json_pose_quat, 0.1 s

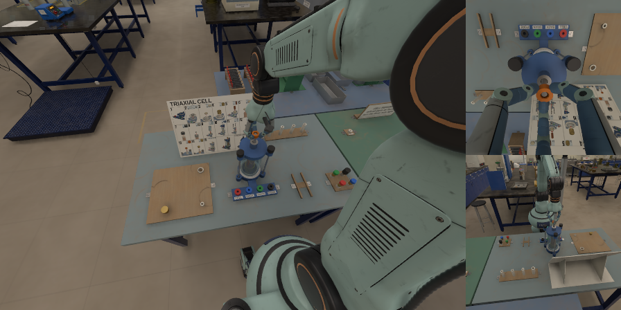R 418 48 287, 0 0 -100, 50 87 0, 22, tips 0 -17 146, 16 10 146, -17 10 146. Base. Camera 41 198 718, 56 -9 -82, -16 -99 0
{"arm": {"position": [0.418, 0.048, 0.287], "rotation": [0.000, -0.260, -0.966, 0.000], "gripper": 0.022, "thumb": [0.000, -0.017, 0.146], "index": [0.016, 0.010, 0.146], "middle": [-0.017, 0.010, 0.146]}, "base": [0.000, 0.000, 0.000]}

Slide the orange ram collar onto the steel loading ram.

{"arm": {"position": [0.417, 0.048, 0.283], "gripper": 0.007, "thumb": [0.000, -0.009, 0.143], "index": [0.006, 0.005, 0.141], "middle": [-0.007, 0.006, 0.142]}}
